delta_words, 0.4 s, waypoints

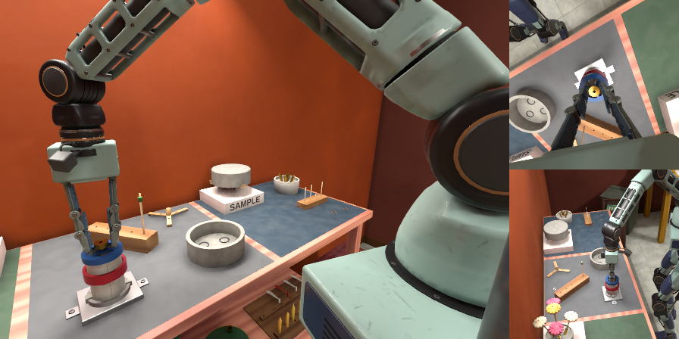R -296 249 423, 1 100 -1, -88 0 -48, 32. Base. Camera 389, 0 26 97, 100 -1 0

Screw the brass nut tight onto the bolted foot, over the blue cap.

R down 1 near 1 ccw 30 tipleft 1 close 19 B500500500
